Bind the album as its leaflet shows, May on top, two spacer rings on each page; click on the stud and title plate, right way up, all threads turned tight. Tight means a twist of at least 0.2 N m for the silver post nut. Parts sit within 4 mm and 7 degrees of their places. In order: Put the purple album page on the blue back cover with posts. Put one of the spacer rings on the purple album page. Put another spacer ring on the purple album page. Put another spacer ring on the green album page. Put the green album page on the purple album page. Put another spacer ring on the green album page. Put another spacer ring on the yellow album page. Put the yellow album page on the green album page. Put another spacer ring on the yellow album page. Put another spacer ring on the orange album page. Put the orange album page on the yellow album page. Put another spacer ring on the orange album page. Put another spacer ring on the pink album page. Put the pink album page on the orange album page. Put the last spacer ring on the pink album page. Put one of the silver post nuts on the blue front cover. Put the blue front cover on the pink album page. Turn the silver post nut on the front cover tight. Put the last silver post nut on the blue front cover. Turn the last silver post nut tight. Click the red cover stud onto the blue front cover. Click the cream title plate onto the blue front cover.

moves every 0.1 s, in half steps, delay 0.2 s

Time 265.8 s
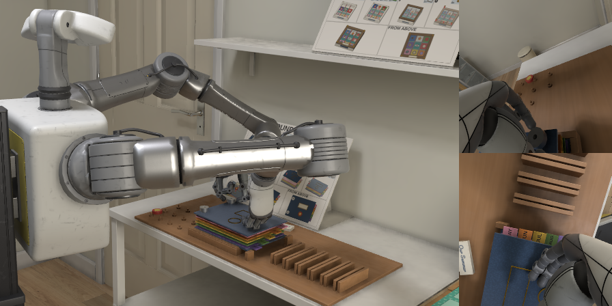C514 R520639651469544584515590459039t514523634i525578636m506578635r489579631e546569539 L507648685500600501599500487018t516473622i517426624m507453577r489455568e458559683

L500500503499388498500
L497500503499390498500
L497500503499390498500e438508550
Rm501525502 L500500503499388498500
L500498503497388497500
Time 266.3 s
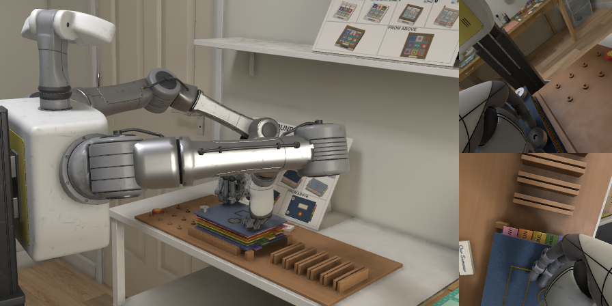C514 R520639651469544584515590459039t514523634i525578636m506578635r489579631e546569539 L507648685500600501561499579017t516473622i517426623m507453580r489457571e446567695

L497498503497388497500
L497498503497388497500
L498498501497388497500
L500498500497388497500e423460521
Rm500524501 L500498500500388497500
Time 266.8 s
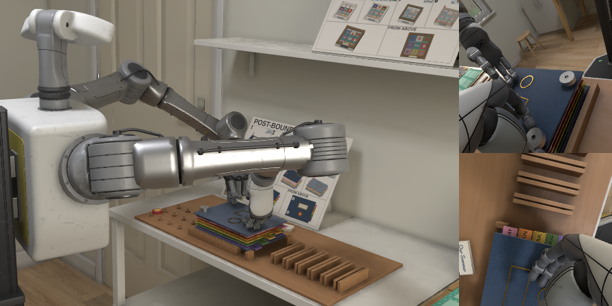C514 R520639651469544584515590459039t514523634i525578636m507579636r489579631e546569539 L507648686499600501461499592017t516473622i517426623m507453580r489457571e421561708

L499496498500392497500
L499496498499406496500
L500498497500418497500
Rm500523501 L503496497500428497500e547428457
L501494502503440497500e529460473
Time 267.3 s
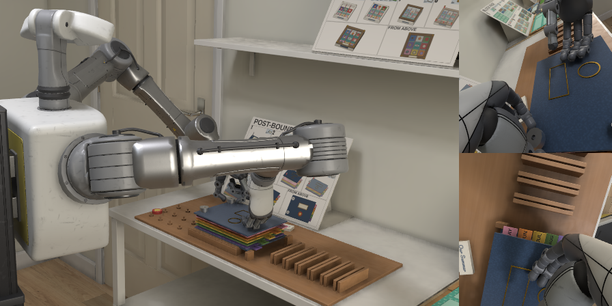C514 R520639651469544584515590459039t514523634i525578636m507579636r489579631e546569539 L506648686500600499402500520017t516473622i517426623m507453580r489457571e418541703

L495500504503450500500e521482485
L494502502501454502500e524494488
L497502500503456500500e519498492
L500500500503448500500e522508495
L502498499503422500500e530526498
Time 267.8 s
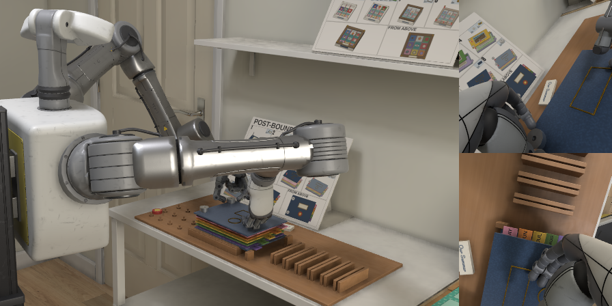C514 R520639651469544584515590459039t514523634i525578636m506578636r489579631e546569539 L506648686501600498405500468017t516473622i517426623m507453580r489457571e423535699

L500500497501398502500e541550502
L497502497501390502500e554560499
L496502498503390503500
L497500497503388503500
L499500493503402503500
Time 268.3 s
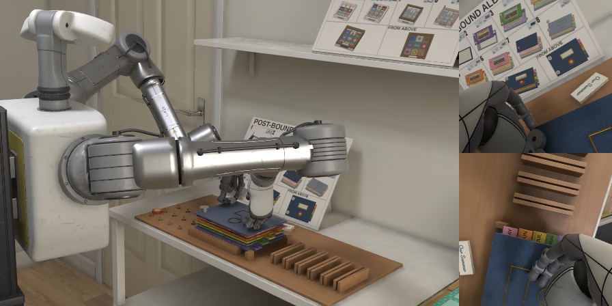C514 R520639651469544584515590459039t514523634i525578636m506578636r489579631e546569539 L506648686502600498460499408017t516473622i517426623m507453580r489457571e434545698

L500498494503446503500
L499498498e521500485
L498498501501498502500
hold
Lt500498500i500502500
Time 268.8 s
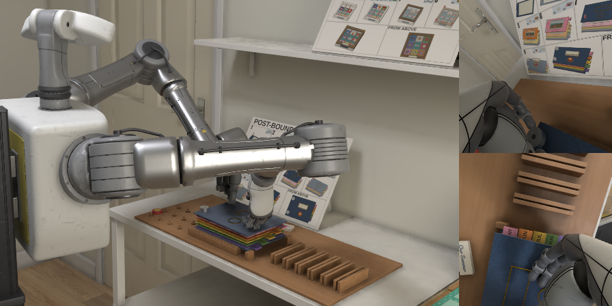C514 R520639651469544584515590459039t514523634i525578636m506578636r489579631e546569539 L506648686501600500515500401017t516473622i517426623m507453580r489457571e444546692

L500498500500498503500t501495500i501505500
hold
Rm501523501 Lt501495500i501505500
L499500498500502500500t500499500i500501500
Lt500497499i500504499m500500499
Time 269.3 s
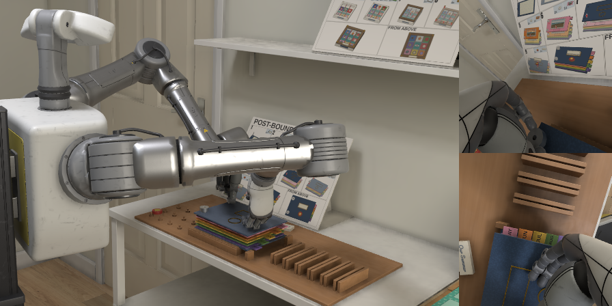C514 R520639651469544584515590459039t514523634i525578636m506578636r489579631e546569539 L506647686500600500516500401012t516469622i518429624m507453580r489457571e444546691

L500500500500504500500t501493498i501507497m500500497r500500497
L500500500500508500500t500491497i501509496m500500496
L499500498500516500500t500492498r500500497
Rm500524501 L498500501500538500500t500491498i501509497m500500497r500500497
L500498503500562500500t500492498m500500497r500500497
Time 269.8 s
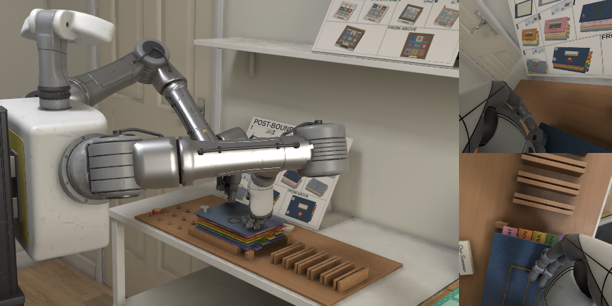C514 R520639651469544584515590459039t514523634i525578636m507578635r489579631e546569539 L506648686499600500510500401010t517468622i518430623m507453577r489457568e443546692

L498498501500586500500t500491498m500500497r500500497e438494535
L498500501499604498500t500491498m500500497r500499497
L498500501497610500500t500491498m500500497r500499497e399520554
L498500501497610500500t500491498m500500497r500499497
L498500501497610497500t500491497m500499497r500499498
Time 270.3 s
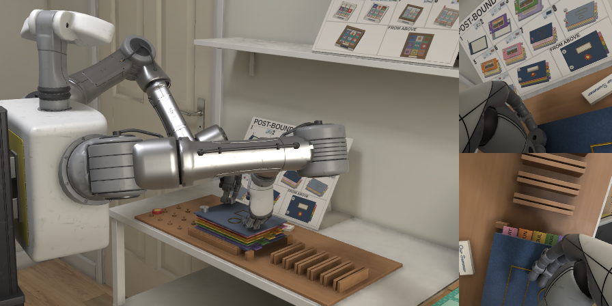C514 R520639651469544584515590459039t514523634i525578636m506578635r489579631e546569539 L506648686498600500441499419010t517468622i518431623m507453572r489456564e425546703

L500500500497610497500t500491497
L500502500497612500500t500492497m500499498r500498499e488472495
L503502500497612500500t500492498m500499499
L504500499496610498500t500492498e570452459
L503498500496608498500t500492498e576488466
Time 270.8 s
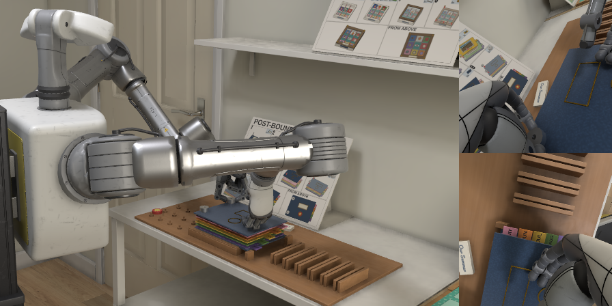C514 R520639651469544584515590459039t514523634i525578636m507578635r489579631e546569539 L506648686498600501401498512010t517467622i518431623m507452568r489454561e417541704

Rm500524502 L500498500498610501500t500491497e568526481
L500498497498612501500t500491497e560564496
L500500497498610504500t500491498e557586499
L499500498500608503500t500490498e561596495
L499500498500610503500t500490498e565596484
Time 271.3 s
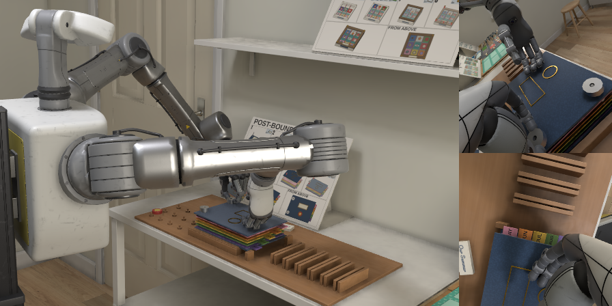C514 R520639651469544584515590458039t514523634i525578636m506578635r489579631e546569539 L507648686501600500461500592011t517468622i518432623m507451568r489453560e432549700

L500500500501610504500t500491497e578578465
L499502498501608504500t500491497
L499500498501608504500t500492497
Rm501524502 L499500498501610504500t500492498
L499500498501610502500t500492498
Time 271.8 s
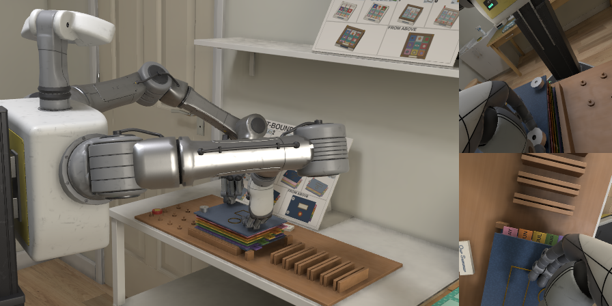C514 R520639651469544584515590459039t514523634i525578636m506578635r489579631e546569539 L507648686501600500559500581011t517468622i518431623m507451568r489453560e450564691

L499500498501610502500t500492498
L499500498503610503500t500492498e533460456
L497500500501610502500t500491498
L497500500501608502500t500491498
L497500500501608502500t500491498e492462497
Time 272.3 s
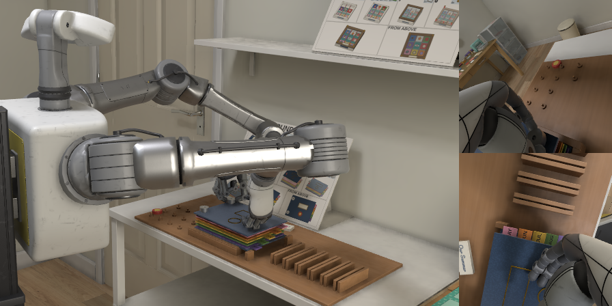C514 R520639651469544584515590459039t514523634i525578636m507579636r489579631e546569539 L506648686500600500599500488011t517468622i518431623m507451568r489453560e459555681

Rm500523501 L498500501500608500500t500491497
L498500501500608500500t500491497
L498500501500608500500t500491498
L498498501500608500500t500491498
L498498501499608498500t500491498e450460524
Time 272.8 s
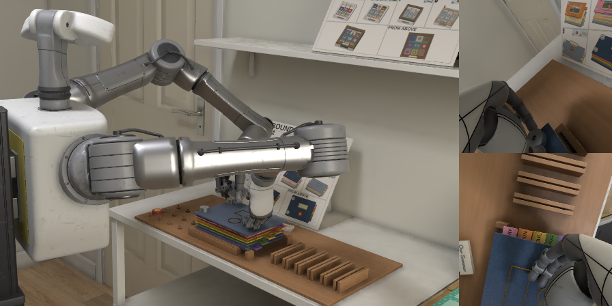C514 R520639651469544584515590459039t514523634i525578636m507578636r489579631e546569539 L506648686499600500540500408011t517468622i518431623m507451568r489453560e453542682

L498500501499608498500t500491497
L497500500499594498500t500491497e437486540
L497500500499552498500t500491497
Lt500491498
L500498500499500498500t500492498
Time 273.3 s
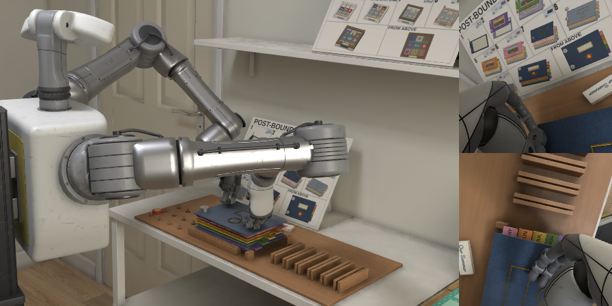C514 R520639651469544584515590459039t514523634i525578636m506578636r489579631e546569539 L506648686499600500449500414011t517468622i518431623m507451568r489453560e439534690

Lt500492498
Lt500491498
Lt500491498
Lt500492498i502507497
L500500500500498500500t500497499i501503499
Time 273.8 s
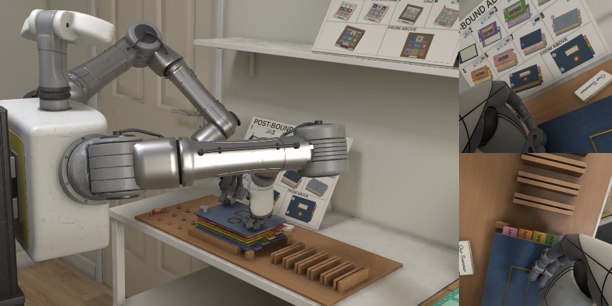C514 R520639651469544584515590459039t514523634i525578636m506578636r489579631e546569539 L506648686500600500447500415011t517468622i518431623m507451568r489453560e439534690

L500500500500494500500t500500499i499500500
L499500498500474500500t500501500i499500500
Rm501523501 L499500498500450500500i500499500
L502500499500424500500t500501500i500499500
L502500499501402502500t500502500i500498500
L500500497501392502500t499503500i499497500
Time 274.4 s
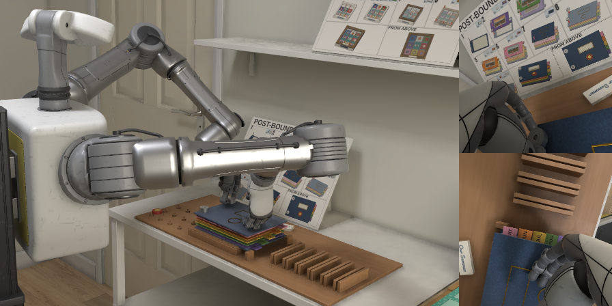C514 R520639651469544584515590459039t514523634i525578636m507578635r489579631e546569539 L506648686500600500472500404013t516469622i518430624m507451568r489453560e445537687

L502500496500390500500t500503500
L500502497500390500500m500500501
L500502497500390503500t500501500i500499500m500501506r500502505e538562486
Rm500524502 L500500497498390501500t500499500m500502508r500503507
L502500499500388500500t500499500m500502508r500503507
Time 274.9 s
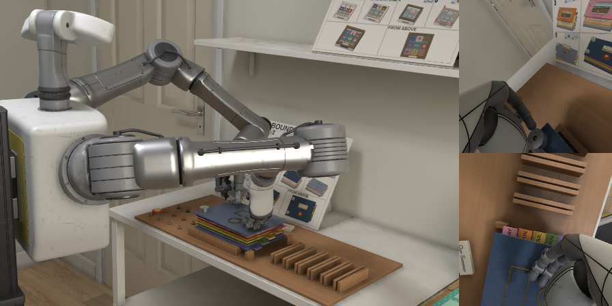C514 R520639651469544584515590459039t514523634i525578636m507578635r489579631e546569539 L506648686500600500568500426019t516474622i517426624m507451568r489453561e457550682

L500502500500390500500m500500506r500501506
L500502500500390500500
L500502500500390500500m500499503e484548521
L501502502499390498500r500500501
L500500503500388497500m500500501
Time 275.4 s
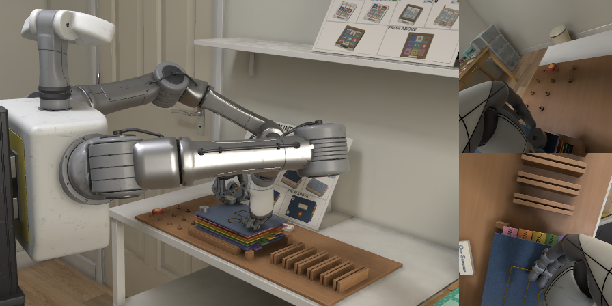C514 R520639651469544584515590459039t514523634i525578636m506578636r489579631e546569539 L507648685499600501597501522017t516473622i517426624m507453579r489457570e456565686

L498500504499388498500
L498500501499390498500
Rm501524501 L498498501499388498500
L498498501500388497500e404482553
L498498501499388496500
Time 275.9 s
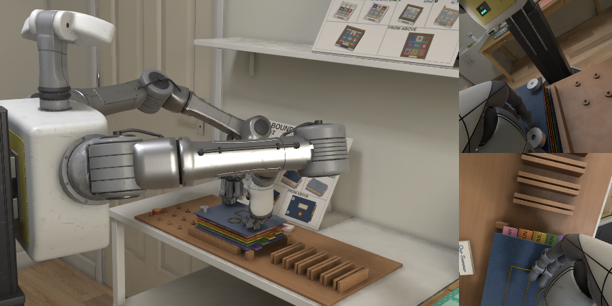C514 R520639651469544584515590459039t514523634i525578636m506578636r489579631e546569539 L507648686498600501530499596018t516473622i517426624m507453580r489457571e438567700

L498498501499388496500
L498498501499388496500
L500498500500388497500e437448512
Rm500524501 L500498500500390497500
L499496498502418496500
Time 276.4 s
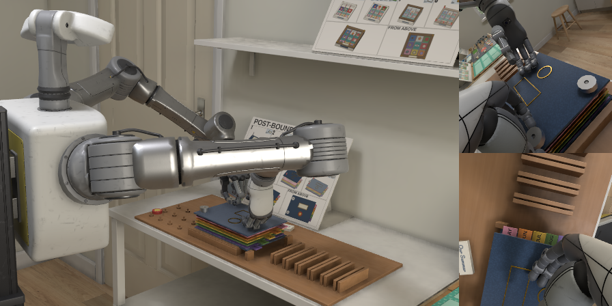C514 R520639651469544584515590458039t514523634i525578636m507578636r489579631e546569539 L506648686498600501431498572017t516473622i518426623m507453580r489457571e416556709

L499496498502456496500
L502498499500478497500
L500500500500484500500
L499498498500484500500
L500498497502484499500
